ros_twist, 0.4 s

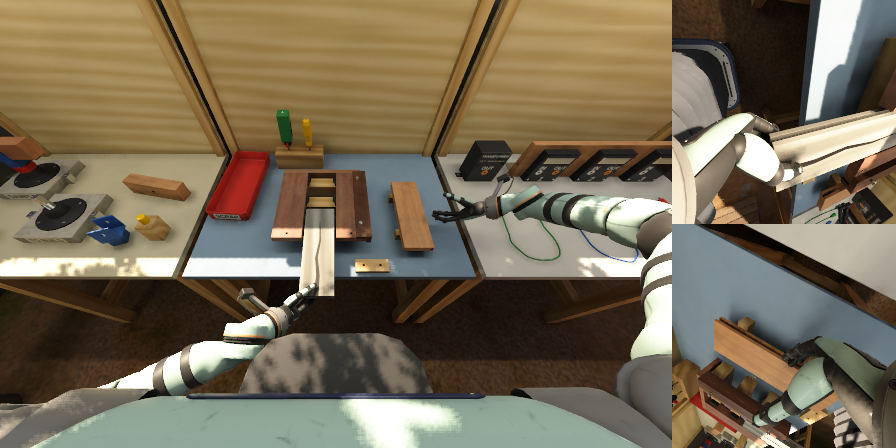R 535 -325 929, 37 93 0, 0 0 -100, 75, tips 12 -4 105, 18 83 105, 4 83 105. L 288 58 883, 71 -71 0, 0 0 100, 19, tips 13 -23 104, 19 -55 106, 4 -55 105. Base. Head 0 52. Camera 89 -1 1455, 58 0 -81, 0 -100 0

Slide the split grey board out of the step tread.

right_twist: {linear: {x: 0.000, y: 0.001, z: -0.105}, angular: {x: 0.00, y: 0.00, z: 0.00}}
right_gripper: {position: 0.075}
right_thumb: {thumb_x: 0.000, thumb_y: 0.000, thumb_z: 0.000}
right_index: {index_x: 0.000, index_y: 0.000, index_z: 0.000}
right_middle: {middle_x: 0.000, middle_y: 0.000, middle_z: 0.000}
left_twist: {linear: {x: 0.099, y: 0.006, z: -0.010}, angular: {x: 0.00, y: 0.00, z: -0.28}}
left_gripper: {position: 0.039}
left_thumb: {thumb_x: 0.000, thumb_y: 0.024, thumb_z: 0.000}
left_index: {index_x: -0.002, index_y: -0.033, index_z: -0.003}
left_middle: {middle_x: 0.000, middle_y: -0.034, middle_z: 0.000}
cmd_vel: {linear: {x: 0.000, y: 0.000}, angular: {z: 0.000}}
head: {pan: 0.00, tilt: 0.00}
